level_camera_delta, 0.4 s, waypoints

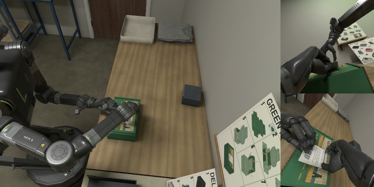R -26 909 561, 0 100 0, 28 0 96, 40, tips 15 19 124, 21 74 125, 4 75 125, -13 75 122, -27 77 109. L -107 908 570, 80 37 -47, -46 89 -7, 0, tips 16 -39 124, 21 -50 125, 4 -52 125, -12 -52 121, -28 -49 109. Base. Camera 1822, 3 78 62, 100 -4 0

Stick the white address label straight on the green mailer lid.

R500529500500500500501t500500500i500500500m500500500r500500500 L500500500t501492497i499507497m500502499r499501499 B500500500
